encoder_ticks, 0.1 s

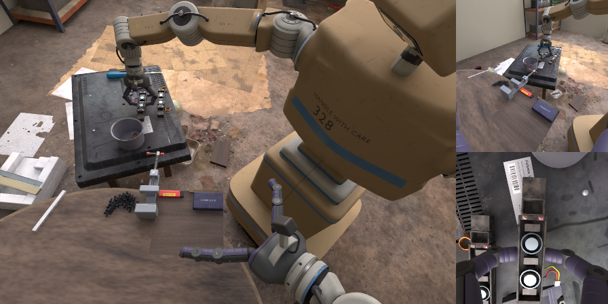R joints 95 60 -117 28 -64 39 99, 393 -648 431, 9 15 -98, 85 -53 0, 26, tips 0 -22 130, 0 20 131. L joints 85 19 -41 87 -72 10 151, 491 -26 731, 0 -91 -41, -100 -1 0, 126, tips 0 102 126, 0 -102 129. Torso joints 122. Camera 624 52 1121, -45 -37 -82, -76 64 13
3129,2727,719,2365,1322,2488,3170,26,0,-22,130,0,20,131,3019,2267,1587,3034,1224,2165,3761,126,0,102,126,0,-102,129,122

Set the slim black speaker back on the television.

3095,2702,693,2330,1367,2533,3195,11,0,-4,119,0,-9,112,3019,2266,1587,3034,1224,2165,3761,126,0,102,126,0,-103,128,122
